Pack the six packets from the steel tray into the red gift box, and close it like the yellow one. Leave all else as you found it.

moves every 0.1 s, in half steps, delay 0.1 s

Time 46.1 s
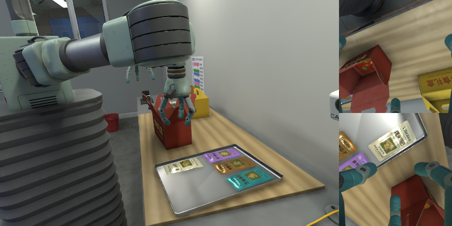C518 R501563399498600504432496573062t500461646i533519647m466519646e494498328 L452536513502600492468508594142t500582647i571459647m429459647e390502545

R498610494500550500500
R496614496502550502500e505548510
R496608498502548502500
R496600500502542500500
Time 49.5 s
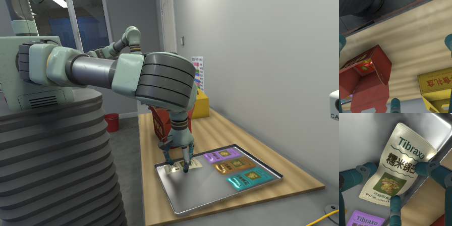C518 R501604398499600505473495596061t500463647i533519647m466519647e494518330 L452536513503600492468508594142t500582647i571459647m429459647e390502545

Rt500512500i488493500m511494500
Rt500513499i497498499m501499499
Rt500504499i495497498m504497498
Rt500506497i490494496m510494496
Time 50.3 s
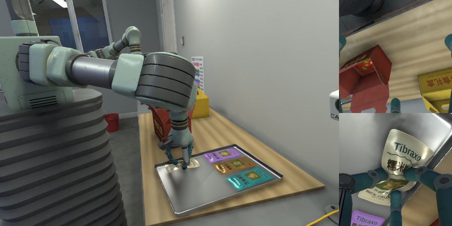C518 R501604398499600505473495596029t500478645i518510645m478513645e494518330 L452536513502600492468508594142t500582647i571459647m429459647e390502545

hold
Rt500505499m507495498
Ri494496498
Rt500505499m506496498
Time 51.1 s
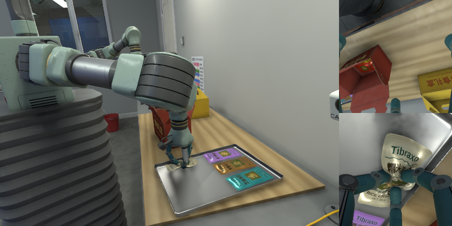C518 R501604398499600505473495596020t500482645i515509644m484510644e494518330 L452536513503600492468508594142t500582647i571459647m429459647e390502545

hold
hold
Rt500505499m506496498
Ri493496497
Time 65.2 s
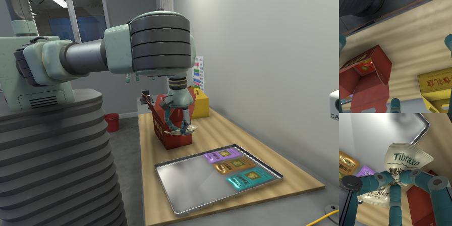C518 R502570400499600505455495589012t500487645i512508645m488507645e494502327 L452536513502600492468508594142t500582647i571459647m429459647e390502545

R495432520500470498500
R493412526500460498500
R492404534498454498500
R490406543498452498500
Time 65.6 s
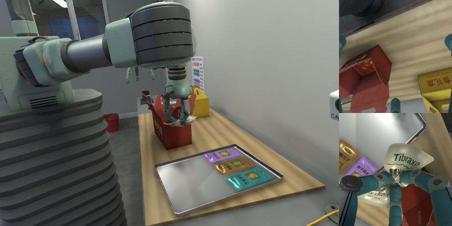C518 R502561402499600504443496582012t500487645i512508645m488507645e495498330 L452536513502600492468508594142t500582647i571459647m429459647e390502545

R487414553498450498500
R483426563500450498500
R480440573500450498500
R477456583500450498500
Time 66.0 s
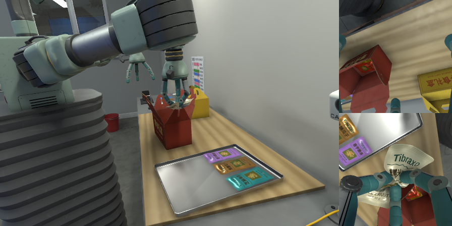C518 R501547410499600503423497563012t500487645i512508645m488507645e497490338 L452536513502600492468508594142t500582647i571459647m429459647e390502545

R473470594500450498500
R472482602500450498500e520472609
R470492608500450498500e516476615
R470496610500452498500
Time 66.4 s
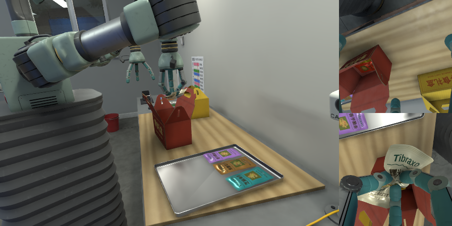C518 R497541424499600502408498539012t500487645i512508645m488507645e501485352 L452536513502600492468508594142t500582647i571459647m429459647e390502545

R468498610500452500500
R468498610500450498500
R470500610500450498500
R470510608500450498500
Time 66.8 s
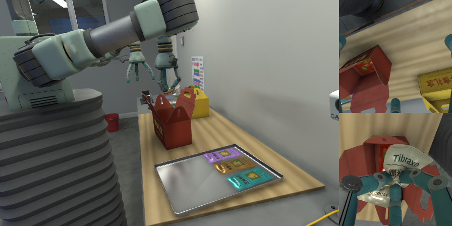C518 R493541442499600501401499513012t500487645i512508645m488507645e502482371 L452536513502600492468508594142t500582647i571459647m429459647e390502545

R470526606500452498500
R471556596500454498500
R475584584500458498500
R479612561500466500500
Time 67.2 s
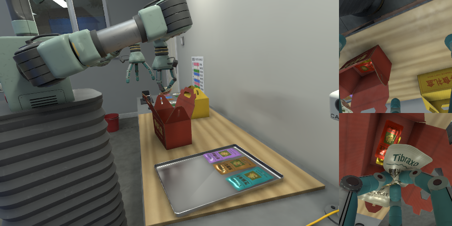C518 R489545459499600500401499486012t500487645i512508645m488507645e501482390 L452536513503600492468509594142t500582647i571459647m429459647e390502545

R484628541502476500500
R489636523502484500500
R493638510
R496638504
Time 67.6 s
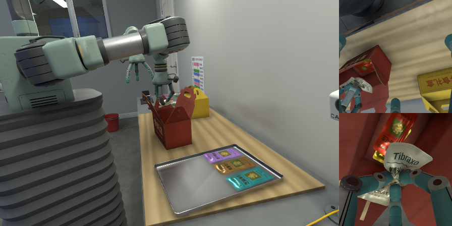C518 R486564468499600500405499470012t500487645i512508645m488507645e500494400 L452536514503600492468509594142t500582647i571459647m429459647e390502545

R496634500
R498618498
R498596498
R498570496
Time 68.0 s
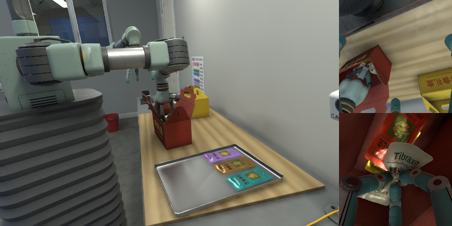C518 R486586469499600500405499468012t500487645i512508645m488507645e500508402 L452536513503600492468509594142t500582647i571459647m429459647e390502545

R498550496
R498528496
hold
R498504496500498500500
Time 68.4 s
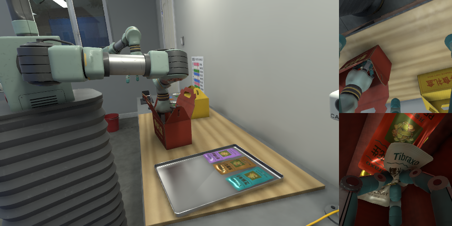C518 R486596469500600500405500468012t500487645i512508645m488507645e499515403 L452536513503600492468509594142t500582647i571459647m429459647e390502545

Rt500502500
hold
hold
Rt500502499m503499499
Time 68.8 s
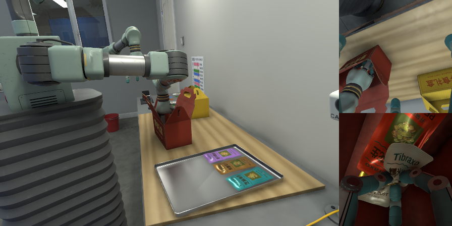C518 R486597469500600500405500468011t500487645i512508645m488507645e499516403 L452536513503600492468509594142t500582647i571459647m429459647e390502545

Ri495497498
hold
hold
Rt500502499m502498499
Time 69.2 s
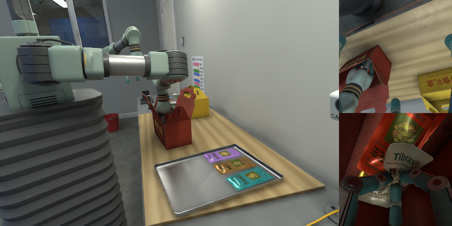C518 R486597469499600500405500468011t500488645i512508645m489507645e499516403 L452536513503600492468509594142t500582647i571459647m429459647e390502545

hold
hold
hold
hold
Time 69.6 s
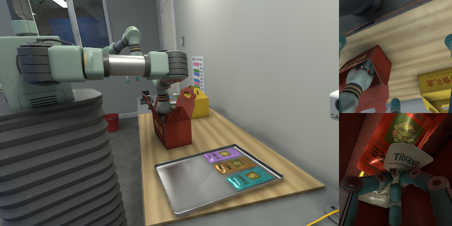C518 R486597469499600500405500468011t500488645i512508645m489506644e499516403 L452536513503600492468509594142t500582647i571459647m429459647e390502545

hold
hold
Rt500497500i500499499m498501500
Rt500485502i511505501m488507502
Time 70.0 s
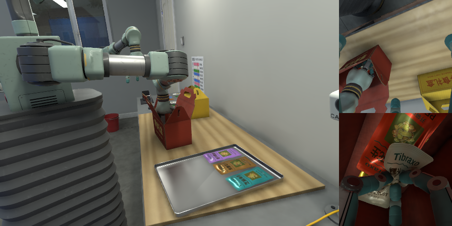C518 R486597469499600500405500468010t500488645i512508645m489506644e499516403 L452536513503600492468509594142t500582647i571459647m429459647e390502545

Rt500476502i520510501m480512502
Rt500478501i520511501m480512502
Ri513507500
Rm494503500
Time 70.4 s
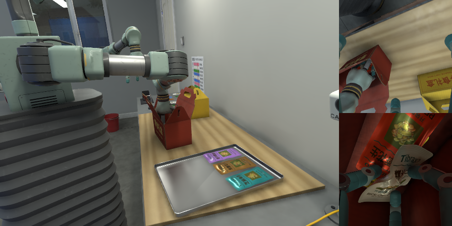C518 R486597469499600500405500468050t500465647i528516647m472516647e499516403 L452536513503600492468509594142t500582647i571459647m429459647e390502545

Rt500499500i502501500
R498496498
R498488498
R498474498
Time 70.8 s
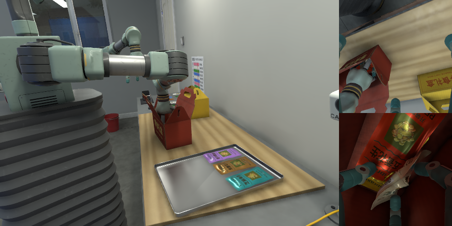C518 R486597469499600500405500468062t500461647i534519646m466519647e499516403 L452536513503600492468509594142t500582647i571459647m429459647e390502545

R500448498
R500420498
R500392498
R498372496
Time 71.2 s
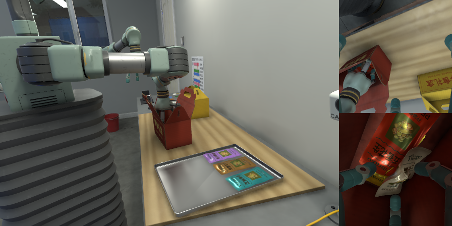C518 R486591469499600500405500468062t500461647i534519647m466519647e500511402 L452536513503600492468509594142t500582647i571459647m429459647e390502545

R500360492500504500500
R505356486500508500500
R513356475500514500500
R518360467500520500500
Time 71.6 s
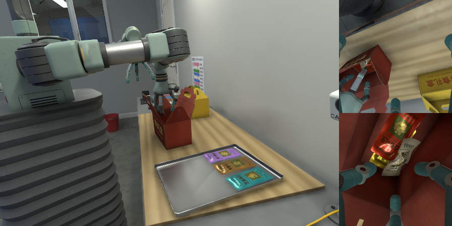C518 R486570469500600501405500469062t500461647i534519647m466519647e501498400 L452536513503600492468509594142t500582647i571459647m429459647e390502545

R533374452500528502500
R552396435500536502500
R572428418500542502500
R585462407500546502500
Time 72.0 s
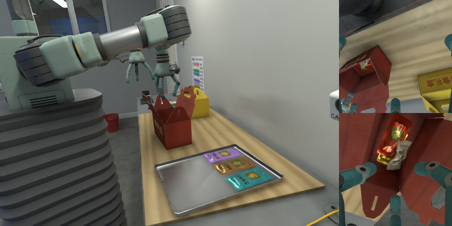C518 R491549462499600501402500483062t500461647i534519647m466519647e501485392 L452536514503600492468509594142t500582647i571459647m429459647e390502545

R593486401500548502500
R595500399500550502500
R595504399500550500500
R595506401500550500500
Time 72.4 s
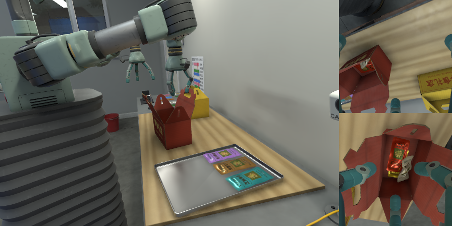C518 R506545447498600502400498509062t500461647i534519647m466519647e503484376 L452536513503600492468509594142t500582647i571459647m429459647e390502545

R593506401500550500500
R593508403500550502500
R591512405500550502500
R587518409500550500500
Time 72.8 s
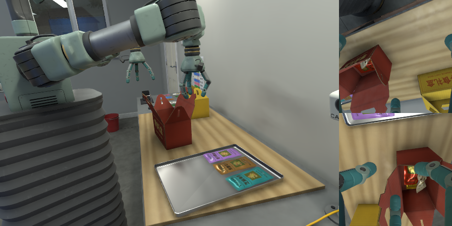C518 R521546432498600503407498536062t500461647i534519647m466519647e503486362 L452536513503600492468509594142t500582647i571459647m429459647e390502545

R577530416500550500500
R568544426500550500500
R555560441500550500500
R543576452500550500500
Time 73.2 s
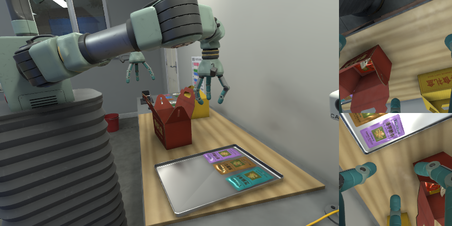C518 R535551418498600503420497560062t500461647i534519647m466519647e502490353 L452536513503600492468509594142t500582647i571459647m429459647e390502545

R530592466500550500500
R519606477500550502500
R509618487502548502500e504564506
R504626494502548500500
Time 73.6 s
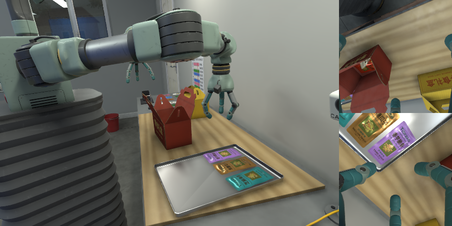C518 R541565411498600504440496580062t500461647i534519647m466519647e502499350 L452536513503600492468508594142t500582647i571459647m429459647e390502545

R498626498502548500500
R496620500500544500500
R496596500500536500500
R496568500500526500500
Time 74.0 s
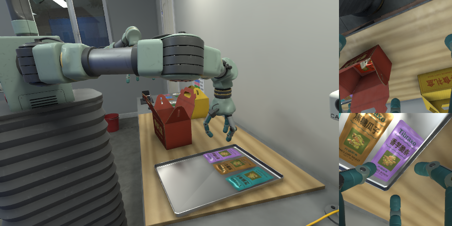C518 R542586411499600505463495593062t500461647i534519647m466519647e503510351 L452536513502600492468508594142t500582647i571459647m429459647e390502545

R496538500
hold
hold
hold
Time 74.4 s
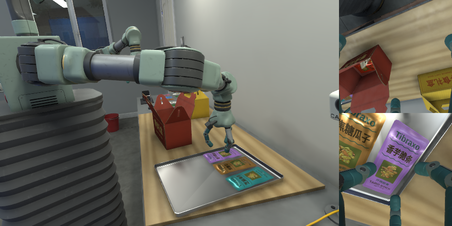C518 R542595411499600505474495596062t500461647i534519647m466519647e503515352 L452536513502600492468508594142t500582647i571459647m429459647e390502545

R496498498
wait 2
R498506500500502500500t500498500i502501500m498502500
R498516500t500494500i505503500m495503500
R500530500
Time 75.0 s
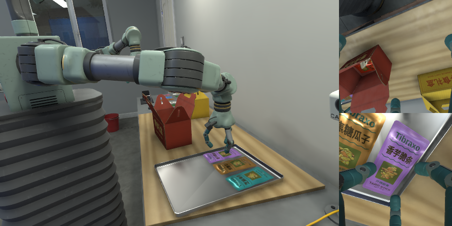C518 R542595410499600505474495597063t500460647i534520647m466520647e503515352 L452536513502600492468508594142t500582647i571459647m429459647e390502545

R500540498502502500500
R500538498
R498530500
R496516500500500500500
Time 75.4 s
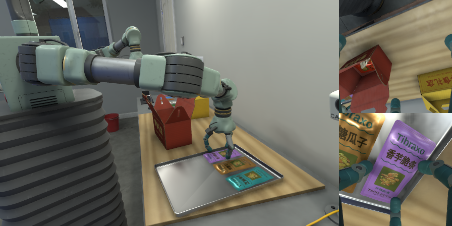C518 R542601410499600505475495597073t500455647i538522647m462522647e502519353 L452536513502600492468508594142t500582647i571459647m429459647e390502545

R496506500
R496502500
hold
Rm499501500
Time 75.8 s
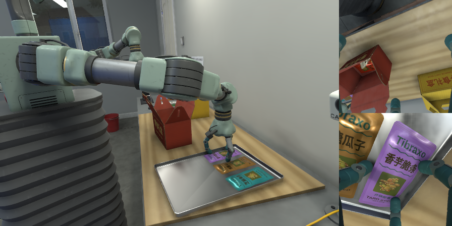C518 R542604410499600505475495597073t500455647i539522647m461522647e502520354 L452536513503600492468508594142t500582647i571459647m429459647e390502545

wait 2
Ri501500500
Rt500501500i500499500m501500500
Rt500509500i492495500m508496500
Rt500512500i490494500m510494500
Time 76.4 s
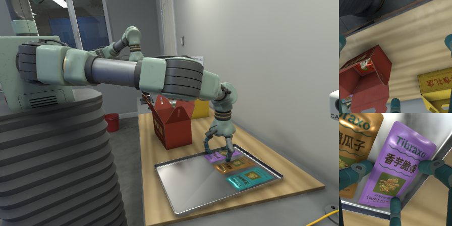C518 R542604411499600505476495597074t500455646i539522647m461522647e502520354 L452536513503600492468509594142t500582647i571459647m429459647e390502545

Rt500512500i489494500m510494500
Rt500512500i489494500m511494500
Rt500512500i489494500m511494500
Rt500512500i489494500m511494500
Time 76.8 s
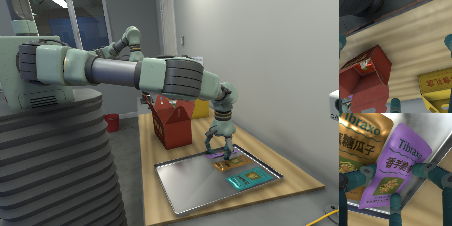C518 R542604411499600505475495597051t500468647i529517647m470517647e502520354 L452536513502600492468509594142t500582647i571459647m429459647e390502545

Rt500513500i488493499m512493499
Rt500512500i487493499m513493499
Rt500506500i487493499m513493499
Rt500506500i493496499m507496499
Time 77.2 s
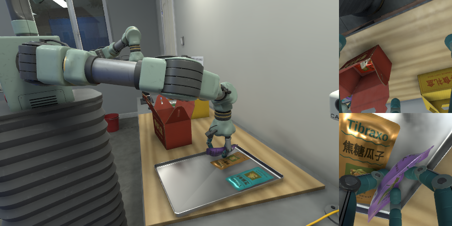C518 R542603411499600506475494597024t500484647i519511648m481511648e502520354 L452536513503600492468509594142t500582647i571459647m429459647e390502545

Ri493496499m507496499
Rt500504498i494497497m506497497
Rt500507497i489494495m511494495
Rt500510495i485492492m514492492
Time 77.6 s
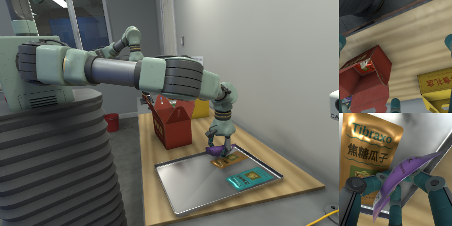C518 R542603411499600506475494597013t500488647i513507648m486508648e502520354 L452536513503600492468509594142t500582647i571459647m429459647e390502545

hold
hold
Rm510494495
hold
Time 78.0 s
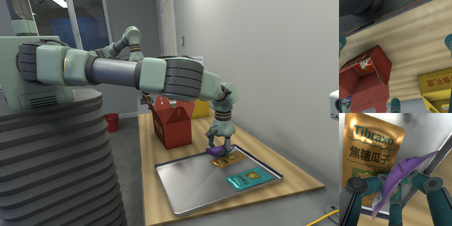C518 R542604411499600505475494597005t500491646i510506646m491505645e502520354 L452536513502600492468508594142t500582647i571459647m429459647e390502545

hold
hold
hold
hold
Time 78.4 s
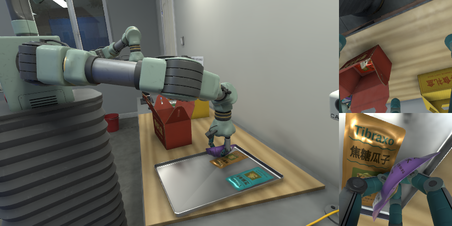C518 R542604411499600505475495597005t500491646i510506646m491505646e502520354 L452536513503600492468509594142t500582647i571459647m429459647e390502545

R498488498
R496472498t500506497i490494494m509495495
R494444498500494500500i491494495m508496495
R490416501500488500500t500505498m508496496
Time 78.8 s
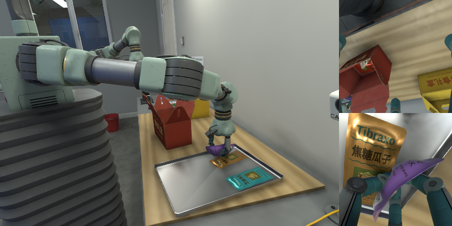C518 R542603410499600505475495597005t500491646i509506646m490505646e502520354 L452536513502600492468509594142t500582647i571459647m429459647e390502545

R486390501500482498500i492495496m507497496
R480374501500478498500
R480372501500478498500
R482382501500480500500
